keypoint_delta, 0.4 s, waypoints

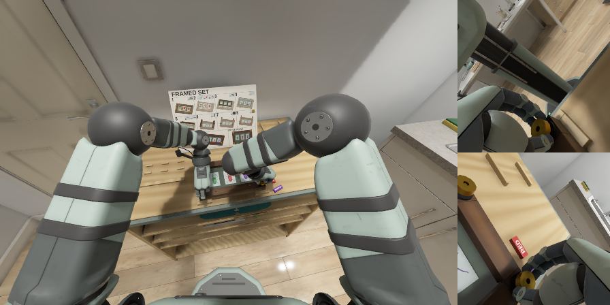R 135 533 332, 0 100 -1, 93 1 37, 17, tips 14 25 104, 20 54 105, 6 55 105, -9 36 47. L -104 534 290, -1 100 -1, -12 1 99, 16, tips 13 -26 104, 20 -53 105, 5 -55 105, -8 -36 47. Base. Head 0 47. Camera 1449, 0 74 68, 100 0 0

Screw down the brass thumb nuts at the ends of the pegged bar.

R500500499498499494502499506t500499500i500501500m500501500r500500500 L499500500495501504506501497t500501500i500499500m500499500r500501500 B500500500
